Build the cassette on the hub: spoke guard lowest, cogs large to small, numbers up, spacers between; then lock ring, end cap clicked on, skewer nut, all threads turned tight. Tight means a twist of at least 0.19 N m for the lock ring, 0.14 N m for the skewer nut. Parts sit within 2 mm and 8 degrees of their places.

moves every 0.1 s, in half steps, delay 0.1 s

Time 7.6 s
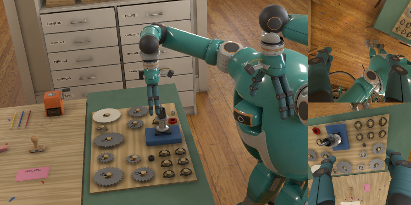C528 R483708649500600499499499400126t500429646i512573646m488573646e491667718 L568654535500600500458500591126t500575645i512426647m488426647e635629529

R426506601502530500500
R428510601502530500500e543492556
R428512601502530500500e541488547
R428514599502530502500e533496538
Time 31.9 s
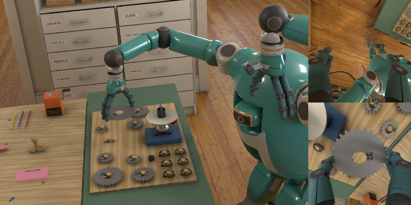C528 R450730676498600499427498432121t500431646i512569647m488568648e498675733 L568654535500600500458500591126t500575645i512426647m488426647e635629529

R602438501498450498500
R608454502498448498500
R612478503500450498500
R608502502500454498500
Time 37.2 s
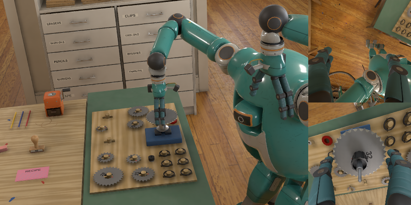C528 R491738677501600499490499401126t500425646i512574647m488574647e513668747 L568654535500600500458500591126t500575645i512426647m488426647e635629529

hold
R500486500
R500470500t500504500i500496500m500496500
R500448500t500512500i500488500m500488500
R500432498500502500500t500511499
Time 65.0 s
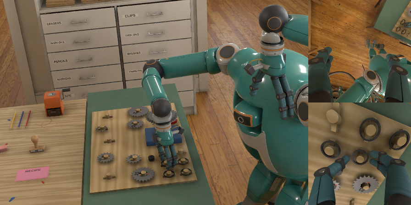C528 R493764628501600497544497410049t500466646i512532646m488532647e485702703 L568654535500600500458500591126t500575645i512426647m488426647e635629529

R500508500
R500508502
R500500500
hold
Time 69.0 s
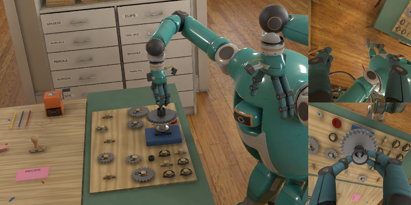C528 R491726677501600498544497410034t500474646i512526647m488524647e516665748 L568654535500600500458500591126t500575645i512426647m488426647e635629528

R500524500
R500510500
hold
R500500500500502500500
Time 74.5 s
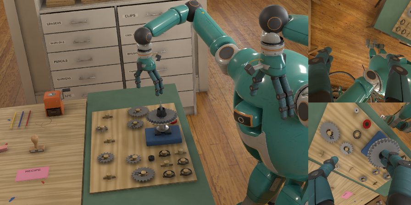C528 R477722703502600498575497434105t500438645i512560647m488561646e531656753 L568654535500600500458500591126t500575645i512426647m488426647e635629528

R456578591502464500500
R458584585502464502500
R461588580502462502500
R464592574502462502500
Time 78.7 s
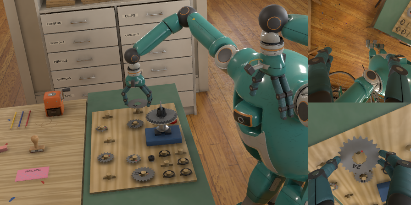C528 R463751733501600499598499481090t500445646i512553647m488552646e526661753 L568654535500600500458500591126t500575645i512426647m488426647e635629529

R536408424500472498500
R540414416498472500500
R543422413498472500500
R546428407498472498500e492508500
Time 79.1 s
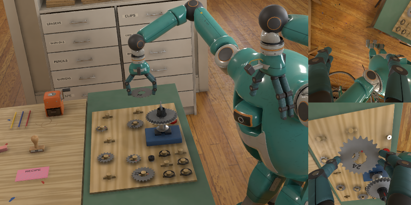C528 R471731717501600500600499502090t500445646i512553647m488552646e532655753 L568654535500600500458500591126t500575645i512426647m488426647e635629529

R547438402498472498500
R548450396500472500500
R553474393500472498500
R552496397498472498500
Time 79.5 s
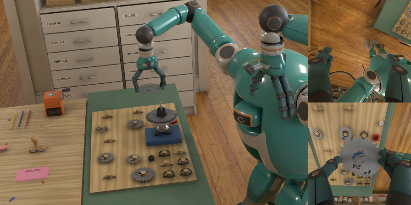C528 R482717696501600501597499523090t500445646i512553647m488552646e528657753 L568654535500600500458500591126t500575645i512426647m488426647e635629529

R540524418498476498500
R526548446498484500500
R514558472498490500500
R506556491
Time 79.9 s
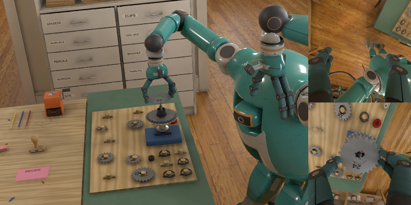C528 R490721678501600501592498540090t500445646i512553647m488552646e515664747 L568654535500600500458500591126t500575645i512426647m488426647e635629529

R502540500
R500522500
hold
R500502500
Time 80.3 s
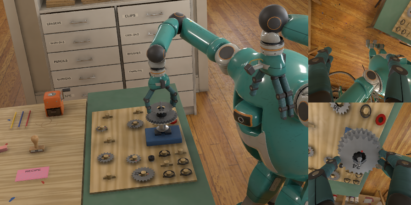C528 R491730677501600501591498542090t500445646i512553647m488552646e514667747 L568654535500600500458500591126t500575645i512426647m488426647e635629529

hold
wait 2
R500502502
R502504502502500502500
R499504504
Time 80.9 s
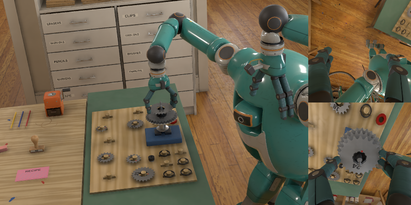C528 R491731677501600501591499542090t500445646i512553647m488552646e514667747 L568654535500600500458500591126t500575645i512426647m488426647e635629529

hold
R498500498
R499500496
R503500496
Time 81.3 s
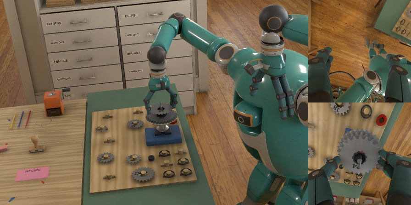C528 R491732677500600501591499542090t500445646i512553647m488552646e514667747 L568654535500600500458500591126t500575645i512426647m488426647e635629529

R504500501
R502500502
R499500504
R498500502
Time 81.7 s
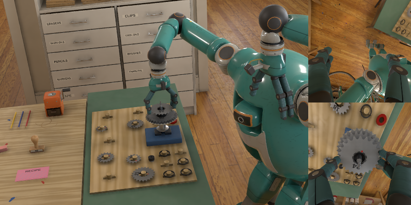C528 R491732677500600501591499542090t500445645i512553646m488553646e514667747 L568654535500600500458500591126t500575645i512426647m488426647e635629529

R496500499
R498500498
R503500496
R504502501
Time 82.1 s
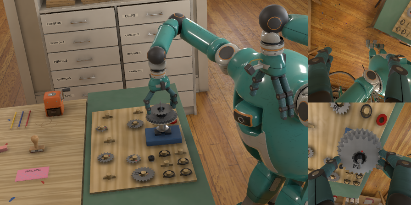C528 R491732677500600501591499542090t500445645i512553646m488553646e513667747 L568654535500600500458500591126t500575645i512426647m488426647e635629529

R501502504
hold
R498502502
R498504500
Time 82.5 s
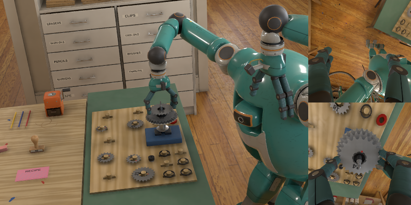C528 R491732677500600501591499542091t500445645i512553646m488553646e514667747 L568654535500600500458500591126t500575645i512426647m488426647e635629529

R500508500
R500512500
R500514500
R500514500
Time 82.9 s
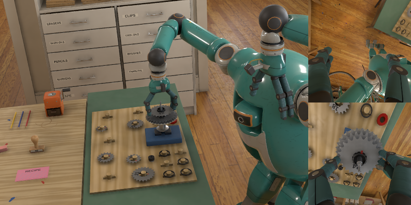C528 R491734677500600501591499542090t500445645i512553646m488553646e513668747 L568654535500600500458500591126t500575645i512426647m488426647e635629529

R500512500t500506501i500496501m500496501
R500506500t500502500i500499500m500499500
Rt500499500i500501500m500501500
Rt500498500i500502500m500502500
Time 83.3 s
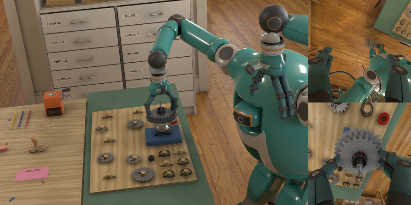C528 R491736677500600501591499542092t500445646i512554647m488553647e513668747 L568654535500600500458500591126t500575645i512426647m488426647e635629529

Rt500497500i500503500m500503500
R500500500t500496500i500504500m500504500
Rt500497500m500504500
hold
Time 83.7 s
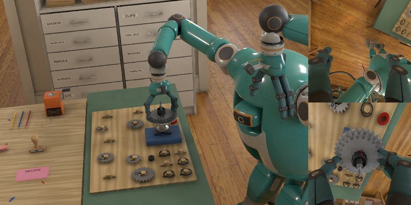C528 R491736677500600501591499542099t500441646i512557647m488557647e513668747 L568654535500600500458500591126t500575645i512426647m488426647e635629529

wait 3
R500498500
hold
R500498500
hold
hold
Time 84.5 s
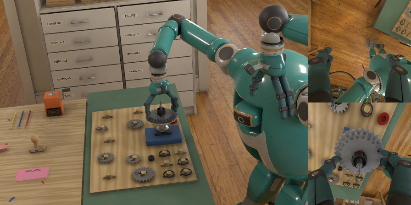C528 R491736677500600501591499542101t500440646i512558647m488558647e513668747 L568654535500600500458500591126t500575645i512426647m488426647e635629529

hold
R500482500
R500462500500504500500t500507500i500496500m500496500
R501438496500520498500t500515500i500488500m500488500
R504424489500538498500t500513500i500488500m500488500
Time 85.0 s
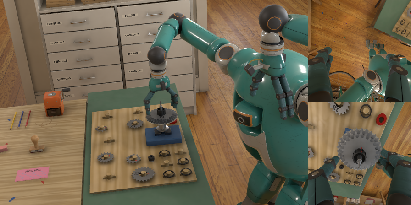C528 R491730677500600501592499539096t500444646i512556647m488557647e514667747 L568654535500600500458500591126t500575645i512426647m488426647e635629529

R513436466500546498500i500488500m500488500
R523462441500550498500i500488500m500488500e448514456
R529500418500558498500t500502500i500488500m500488500
R534534405500566500500t500505500i500489500m500489500
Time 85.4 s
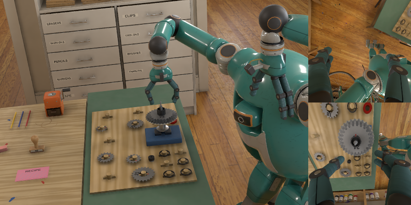C528 R495719668501600501600498503070t500454646i512541647m488541647e508667742 L568654535500600500458500591126t500575645i512426647m488426647e635629529

R536562405500572500500t500508500i500495500m500495500
R535578411498574498500t500510500i500496500m500496500
R534586415498576498500t500502500
R533590419498578500500t500504499i500494499m500494499
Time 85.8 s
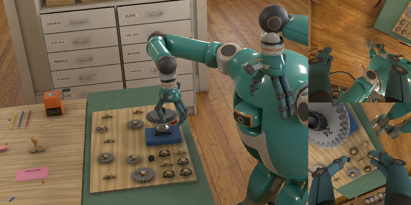C528 R502733647502600500587498451054t500462646i512534647m488534647e491678723 L568654535500600500458500591126t500575645i512426647m488426647e635629529

R530594425498576502500t500501500i500499500m500499500
R526592436498568500500t500505500i500498500m500498500
R519578457498548500500t500503500i500502500m500502500e492550451
R511560476500526502500m500501500
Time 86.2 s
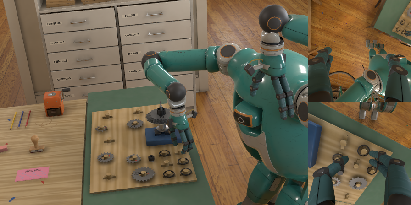C528 R508753632502600498550498414049t500465645i512531646m488531646e484693705 L568654535500600500458500591126t500575645i512426647m488426647e635629529

R504538489498510502500
R500522498
R500510502
R500502502500500500500
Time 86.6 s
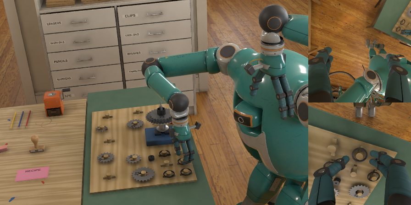C528 R509761629501600497544497410049t500466645i512532646m488532646e484699701 L568654535500600500458500591126t500575645i512426647m488426647e635629528

hold
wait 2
R500502500
R500506502
R502508502
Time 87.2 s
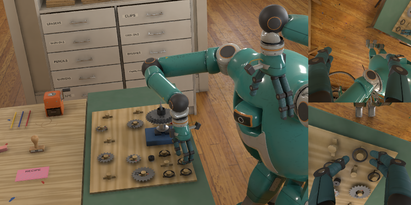C528 R509761630501600497544497410049t500466645i512532646m488532646e484699701 L568654535500600500458500591126t500575645i512426647m488426647e635629528

R500508502
R500510500
R500510500
R500508500
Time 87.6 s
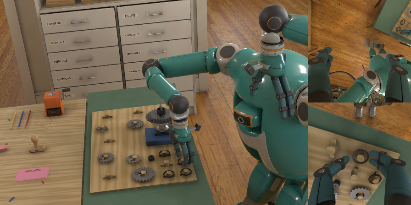C528 R509763630501600497544497410049t500466645i512532646m488532646e484700701 L568654535500600500458500591126t500575645i512426647m488426647e635629528

R500508500
R500508500
R500510500
R500508500
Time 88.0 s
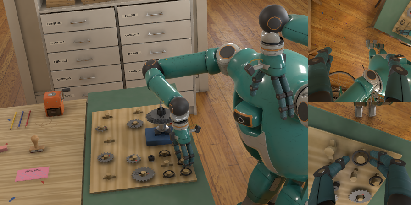C528 R509765630501600497544497410049t500466645i512532646m488532646e484701701 L568654535500600500458500591126t500575645i512426647m488426647e635629528

R500500500
hold
hold
hold
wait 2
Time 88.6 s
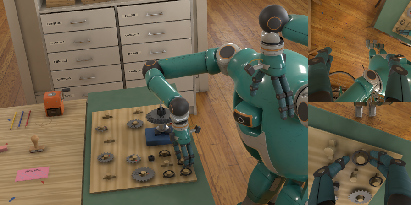C528 R509765630501600498544497410049t500466645i512532646m488532646e484702701 L568654535500600500458500591126t500575645i512426647m488426647e635629528

Rt500501500i500499500m500499500
R500498500t500502500
Rt500505500i500496500m500496500
Rt500507499i500495499m500495499
Rt500506499i500495499m500495499
Rt500504500i500496500m500496500
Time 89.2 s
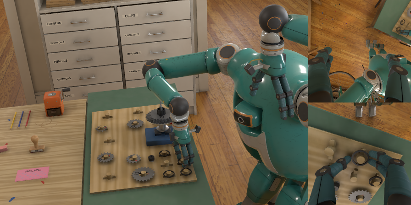C528 R509765630501600497544497410039t500472645i512529646m488528646e484702701 L568654535500600500458500591126t500575645i512426647m488426647e635629528

Rt500503501i500497501m500497501
Rt500498501i500502501m500497501
Rt500501500i500499500m500499500
Rt500505498i500497499m500497499
Rt500505498i500497499m500499499
Rt500504500i500498500
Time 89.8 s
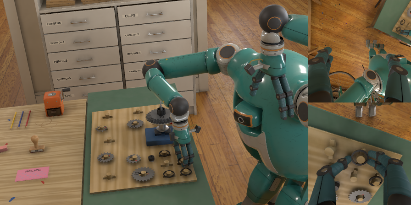C528 R509765630501600497544497410036t500473645i512527646m488526647e484701701 L568654535500600500458500591126t500575645i512426647m488426647e635629528

Rt500503500i500497500m500498500
hold
Rt500504499i500496499
Ri500495499m500496499
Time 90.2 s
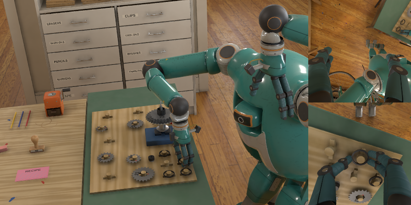C528 R509765630501600497543497410035t500474645i512527647m488526647e484701701 L568654535500600500458500591126t500575645i512426647m488426647e635629528

R500498500t500505499
R500482500
R500460502
R496430511
R491406523
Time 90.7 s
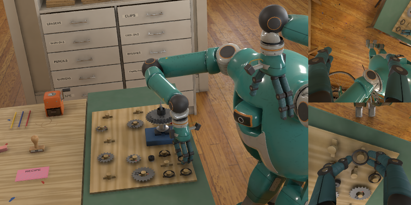C528 R509761630501600497543497410034t500474645i512527646m488525646e484699702 L568654535500600500458500591126t500575645i512426647m488426647e635629528

R481396543t500506498i500495499m500496499
R473396562i500494499
R469400577
R466408585500500498500
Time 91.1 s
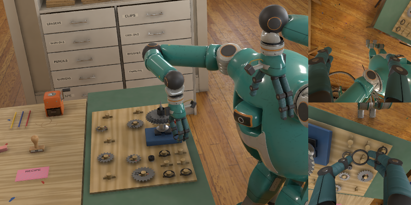C528 R505739639500600497544497410034t500475645i512527646m488525646e486684713 L568654535500600500458500591126t500575645i512426647m488426647e635629528

R463416590
R462424594
R459446598
R459472596
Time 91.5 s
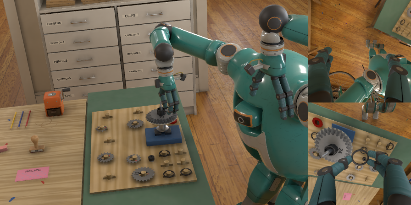C528 R498720659501600497544497410034t500475645i512527647m488525646e500671735 L568654535500600500458500591126t500575645i512426647m488426647e635629528

R469510579
R478544555
R488560528
R496560509
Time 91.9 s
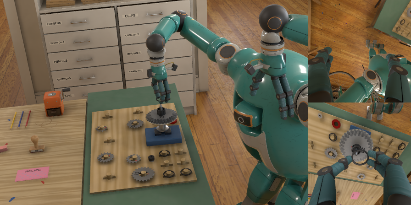C528 R491721676502600497544497410034t500475645i512527647m488525646e516664747 L568654535500600500458500591126t500575645i512426647m488426647e635629528

R500544502
R500524500
hold
R500502498
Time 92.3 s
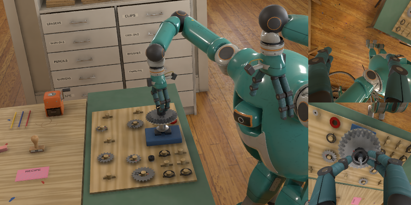C528 R490730678502600498544497410034t500475645i512527647m488525646e516665748 L568654535500600500458500591126t500575645i512426647m488426647e635629528

hold
hold
hold
R500504498
R500506498
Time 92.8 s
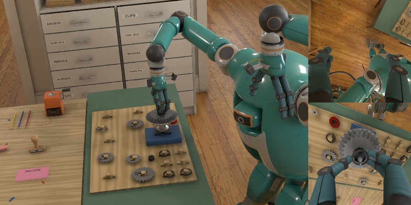C528 R490731677502600498544497410034t500475645i512527647m488525646e516665748 L568654535500600500458500591126t500575645i512426647m488426647e635629528

hold
R500502502
R498502502
hold
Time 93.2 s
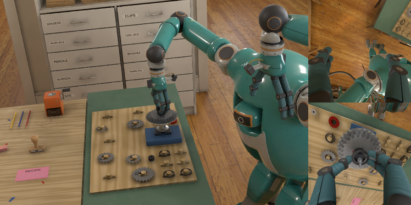C528 R490732677502600498544497410034t500475645i512527647m488525646e516666748 L568654535500600500458500591126t500575645i512426647m488426647e635629528

R498500498
R501500496
hold
R502500500
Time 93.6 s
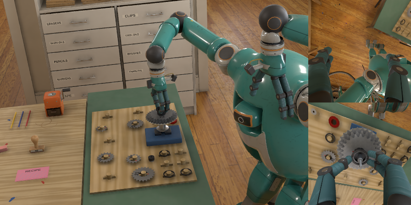C528 R490732677502600498544497410034t500474645i512526647m488524646e515666748 L568654535500600500458500591126t500575645i512426647m488426647e635629528

hold
R500502502
R498502502
R496502497
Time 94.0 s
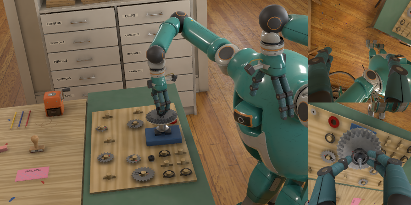C528 R490732677501600497544497410034t500474645i512526647m488524646e516666748 L568654535500600500458500591126t500575645i512426647m488426647e635629528

hold
R502500498
R502500500
R500502502
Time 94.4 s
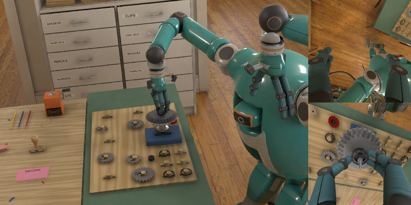C528 R490732677502600498544497410034t500474645i512526647m488524646e515666748 L568654535500600500458500591126t500575645i512426647m488426647e635629528

R500506500
R500512500
R500514500
R500512500t500505499i500497500m500498500
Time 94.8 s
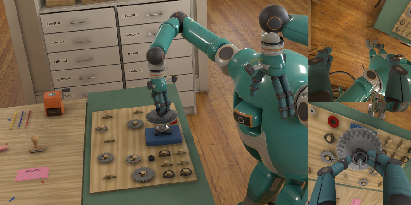C528 R490733677501600498544497410034t500474645i512526647m488524646e515666748 L568654535500600500458500591126t500575645i512426647m488426647e635629528

R500508500t500502500i500499500m500499500
Rt500499500i500501500m500501500
Rt500498500i500502500m500502500
Rt500496500i500503500m500503500
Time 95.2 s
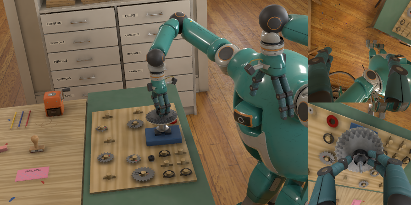C528 R490735677502600498544497410035t500474645i512527647m488525646e515667748 L568654535500600500458500591126t500575645i512426647m488426647e635629528

Rm500503500
Rt500497500
Rt500497500
hold
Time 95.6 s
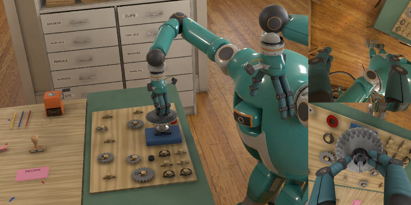C528 R490735677501600498544497410042t500470645i512530647m488528646e515667748 L568654535500600500458500591126t500575645i512426647m488426647e635629528

R500500500
R500498500
hold
Rm500501500
hold
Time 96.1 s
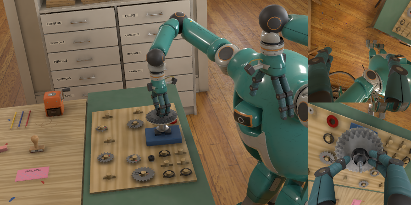C528 R490735677502600498544497410044t500469645i512530647m488529646e515667748 L568654535500600500458500591126t500575645i512426647m488426647e635629528

Rm500502500
R500498500t500496500i500504499m500505500
R500484500t500487500i500513499m500513500
R500466500500504500500t500480501i500520500m500521500
R499444496500514500500t500480500i500520500m500520500
R495432485500526500500t500487500m500514500
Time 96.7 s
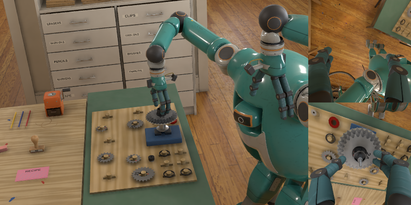C528 R490730677501600497541497409073t500454646i512544647m488544647e516666748 L568654535500600500458500591126t500575645i512426647m488426647e635629528

R489440457500540500500e458510469
R480462428502550500500e426526444
R471490404502558498500e407538415
R468516391500566498500
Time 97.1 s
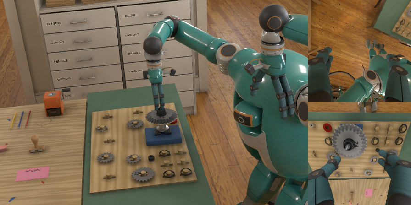C528 R488719668500600497515497401091t500445645i512553647m488553647e507668741 L568654535500600500458500591126t500575645i512426647m488426647e635629529

R468536389500568500500
R471554396500568502500
R472566400500570502500
R473572404500570500500
